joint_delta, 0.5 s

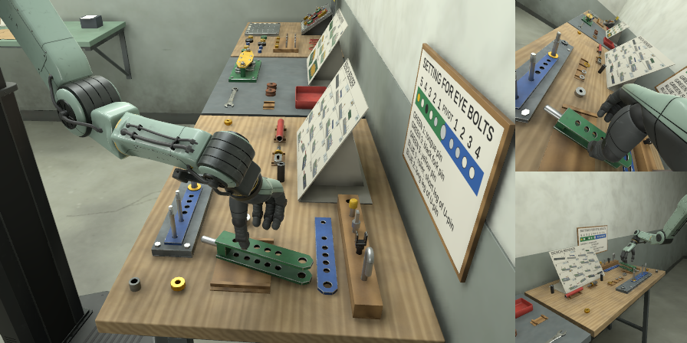R joints 20 34 61 37 -101 -96, 644 -85 91, 0 0 -100, 15 99 0, 54, tips 19 20 148, 27 92 150, 5 93 150, -16 93 145. Torso joints 791. Base. Camera 846 -732 626, -24 83 -50, 96 27 -1

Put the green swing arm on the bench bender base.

R499505465497525482501t500500500i500500500m500500500r500500500 B500500500
